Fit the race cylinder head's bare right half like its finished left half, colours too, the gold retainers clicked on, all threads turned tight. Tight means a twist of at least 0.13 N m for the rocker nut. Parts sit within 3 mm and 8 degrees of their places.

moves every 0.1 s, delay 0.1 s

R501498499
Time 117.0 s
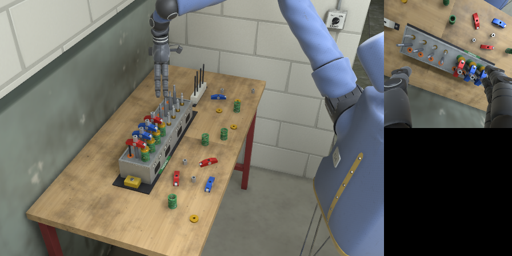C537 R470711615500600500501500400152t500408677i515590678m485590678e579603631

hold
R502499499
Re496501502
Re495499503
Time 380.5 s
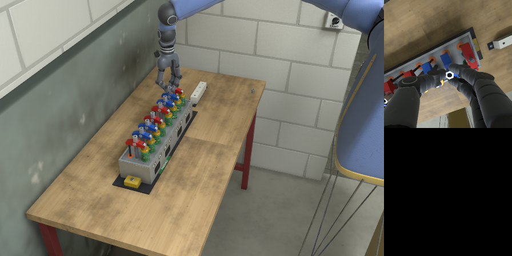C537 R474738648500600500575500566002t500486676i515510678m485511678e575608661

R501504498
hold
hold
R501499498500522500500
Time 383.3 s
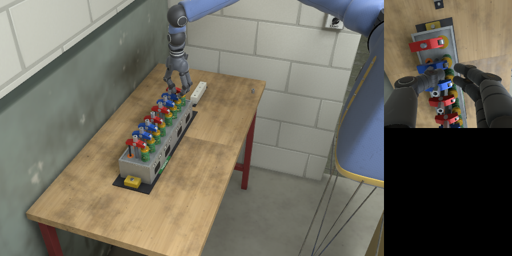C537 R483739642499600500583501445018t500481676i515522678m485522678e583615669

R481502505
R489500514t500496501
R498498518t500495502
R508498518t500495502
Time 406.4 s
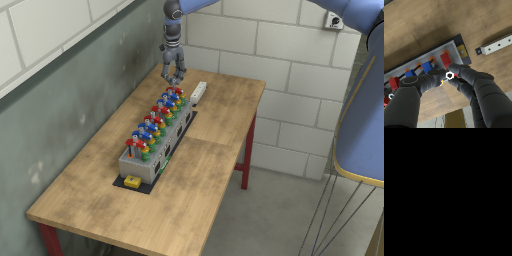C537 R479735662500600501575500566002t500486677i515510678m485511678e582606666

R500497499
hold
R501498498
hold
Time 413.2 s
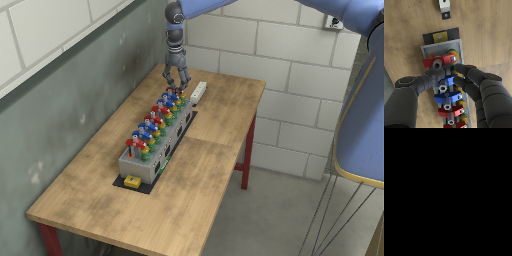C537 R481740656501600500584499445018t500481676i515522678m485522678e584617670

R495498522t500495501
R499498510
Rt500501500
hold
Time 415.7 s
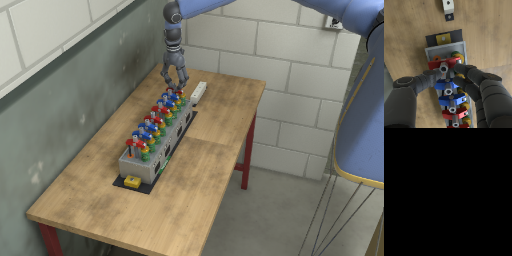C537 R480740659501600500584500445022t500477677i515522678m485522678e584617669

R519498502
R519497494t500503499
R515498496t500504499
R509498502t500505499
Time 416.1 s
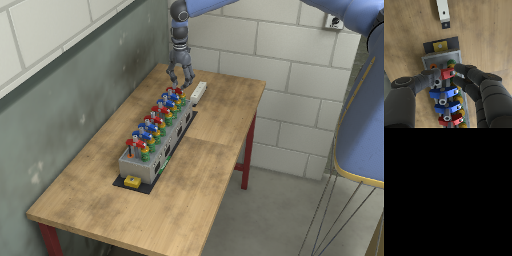C537 R488740663500600500583500445027t500473678i515522678m485522678e590617674

R494499508e492501495
R479499510
R473499500
R476500489
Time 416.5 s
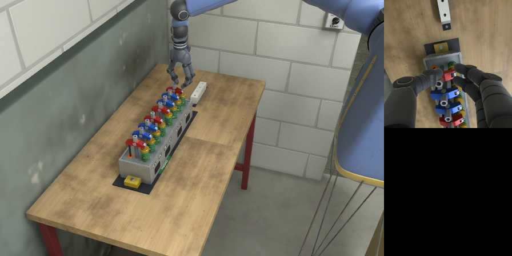C537 R486740666500600500583500445022t500477677i515522678m485522678e588616673

R486497489
R497497495
hold
hold
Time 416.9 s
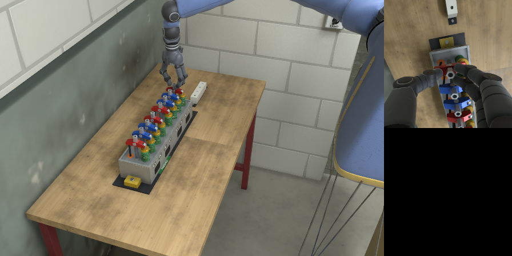C537 R479740663501600500583499445022t500477677i515522678m485522678e582617668

R501499498500479501500t500503500i500497500m500497500
R500498496500458501500t500505498i500497499m500497499
R500497496500450500500t500505500i500495500m500495500e493486492
R501496496500450500500t500504500i500495500m500495500e492484491
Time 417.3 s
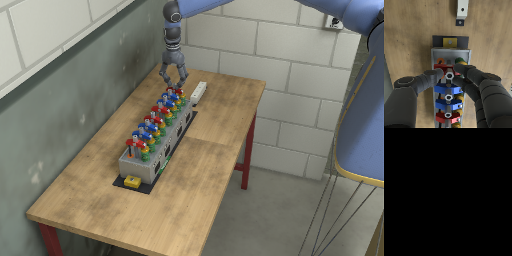C537 R479741663500600500596500472018t500480676i515520678m485520678e582615668

R501496497500467500500t500503501
R502497499500487500500t500504500i500495500m500495500
Rt500504500i500495500m500495500
R501499499t500499500i500495500m500495500
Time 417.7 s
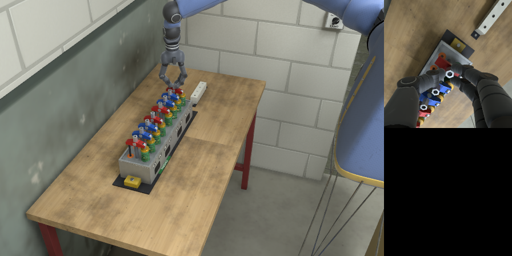C537 R479740662500600500598499521009t500484677i515515678m485515678e580610666

Ri500499500m500495500
R501499498500501501500i500501500m500495500
R500499499500517500500t500503499i500498499m500498499
R500499500500538500500t500511496i500491497m500492496
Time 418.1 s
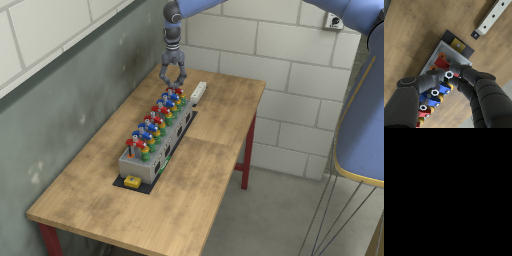C537 R479740662500600500598500521007t500483677i515513678m485511679e581610666

R501499500501549500500t500519492i500485494m500486493
R501499500501551500500t500522489i500482492m500482491e501518503
R501498500500551500500m500483492
R502498500500551500500m500483492
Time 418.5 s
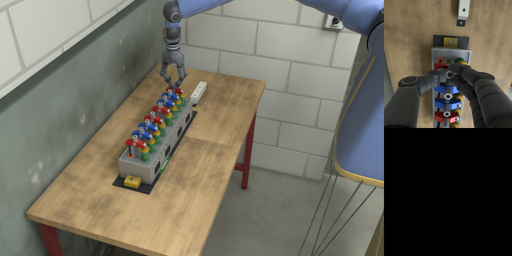C537 R479740663500600500590500457001t500486676i515510677m485510678e582616669

R502498500500551500500
R502498499500550499500e499515501
R502498499500550499500
R502497499500549500500
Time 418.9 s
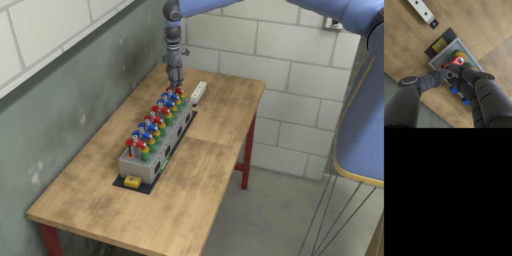C537 R480741663500600500536500407001t500487675i515510677m485510677e584623670

R502497498500549500500
R502497498500549500500
R502497498500549500500e499510500
R502497498500548500500
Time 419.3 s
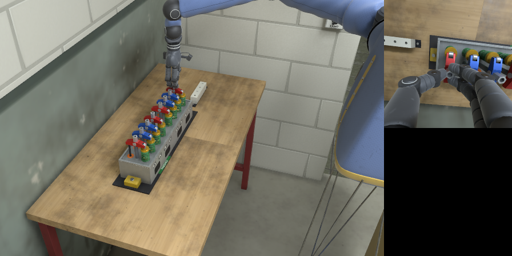C537 R480741663500600500463500407001t500487675i515510677m485510677e586629672

R501497498500535500500
R501497498500515500500
hold
hold
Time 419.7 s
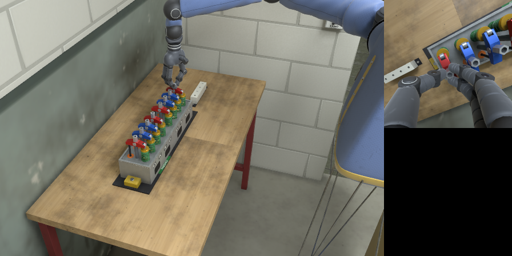C537 R481741663500600500424500435001t500487675i515510677m485510677e587631673

hold
hold
R500496498
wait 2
R501496498500520500500
R502496497500539499500
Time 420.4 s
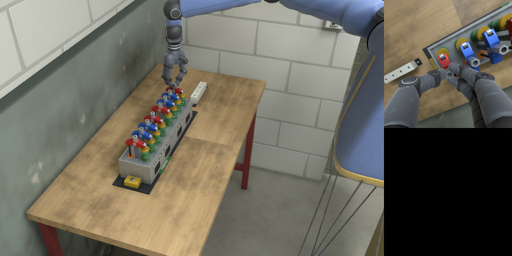C537 R481741663500600500422500438001t500487676i515510677m485510677e587631673

R502496497500546499500e497509498
R502496497500546500500e497508499
R502495497500546500500e498507499
R502496497500543500500t500519491i500485493m500483493e497497498
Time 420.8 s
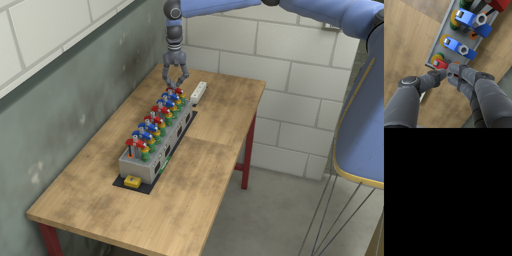C537 R481740663500600500400500501001t500487676i515510677m485510678e588635673

R502496498500528500500t500520490i500485493m500483492e494496498
R501496498500511500500m500481491
Rm500480491
hold
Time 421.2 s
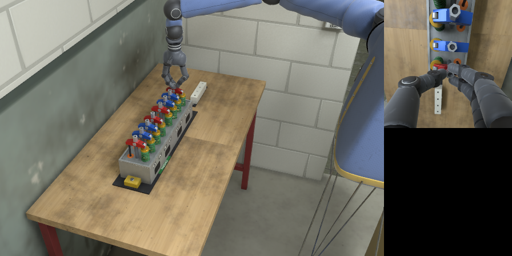C537 R481740662500600500406500534001t500487676i515508677m485512678e588633673

R501496499500502500500
R501496498500513500500e494491497
R501497497500524499500
R501497498500519500500
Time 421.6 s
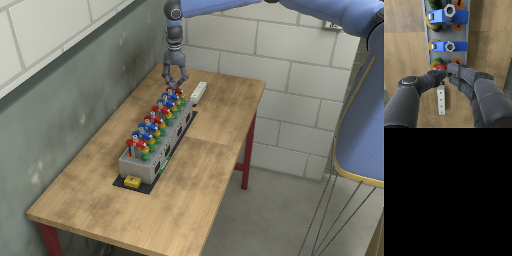C537 R481740662500600500411500545001t500486676i515507677m485513679e587632673

R502497498500508500500i500489494m500477489
R502497499t500521490i500488494m500479491e494487497
hold
hold
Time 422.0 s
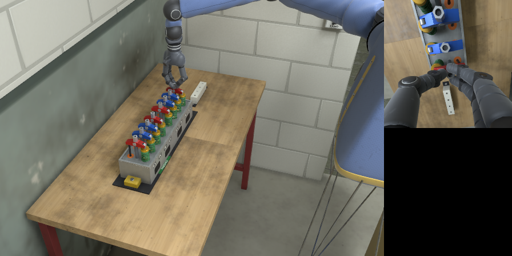C537 R481740662500600501416500555001t500487676i515505676m485514679e586629672

Rt500517492i500491496m500482493
Rt500506498i500497499m500493498
Rt500499500i500501500m500501500
Rt500498500i500502500m500502500
Rt500497499i500503499m500502499
Rt500496499i500504499m500502499
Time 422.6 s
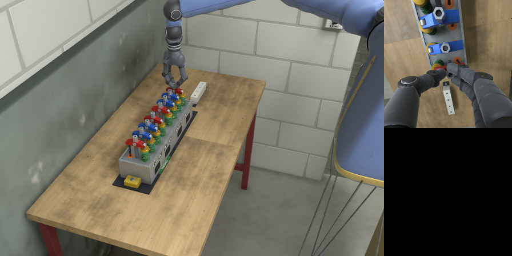C537 R481740661500600501417500555005t500485676i515507677m485518680e586628672

Rt500495500i500511500m500502498
Rt500498501i500513502m500501498
R502497500t500497501i500517503m500502499
R502491500t500489501i500524502m500510499
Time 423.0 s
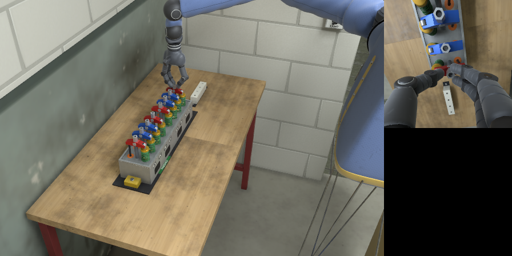C537 R481740661500600500417500555014t500480676i515513676m485520678e586628672

R501482498500497500500t500481500i500525500m500518500e496482497
R499472494500484500500t500480500i500517500m500518500e495472495
R497464488500469500500t500487500i500508500e494472493
R499466484500460500500i500501500e494477492
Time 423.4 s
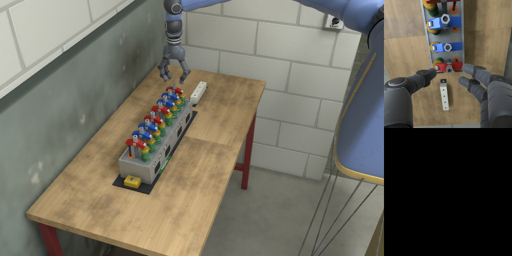C537 R481732661500600500409500541055t500461676i515541678m485537678e586620672

R497466484500457500500e495474492
R498472484500457500500
R496472483500457500500
R496474479500458499500e488468483
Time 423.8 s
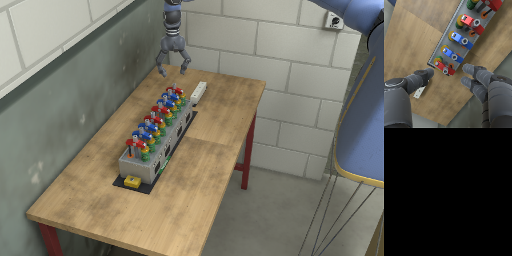C537 R479718654499600500402499478060t500458677i515541678m485540678e585608669

R496474478500460500500e487464481
R496479480500470500500
R498487484500481500500
R499494491500491500500
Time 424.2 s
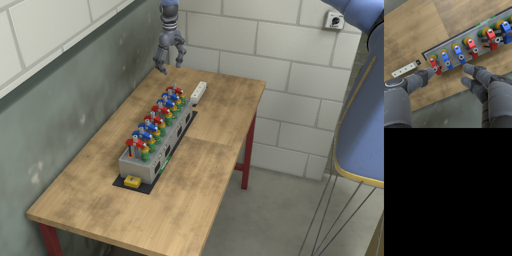C537 R477710647500600500424500435060t500458677i515541678m485540678e582595664

hold
R500499499500500500500
hold
hold
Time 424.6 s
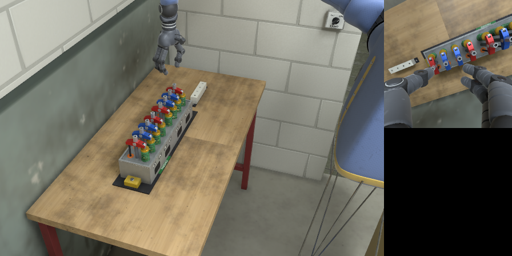C537 R477709645500600500430500428060t500458677i515541678m485540678e581594663

hold
hold
R501499498
hold
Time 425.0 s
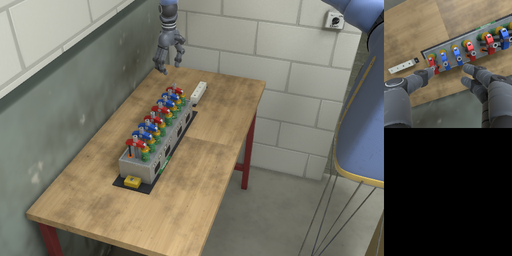C537 R477709645500600500430500429060t500458677i515541678m485540678e581594663

hold
R501498498
hold
hold
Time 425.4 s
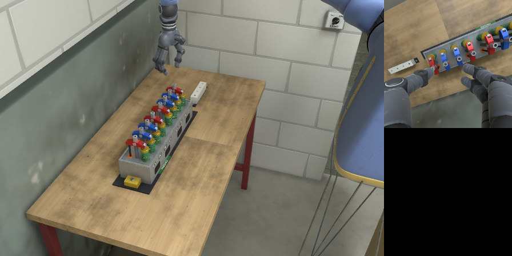C537 R477709645500600500430500429060t500458677i515541678m485540678e581594663

hold
hold
hold
hold
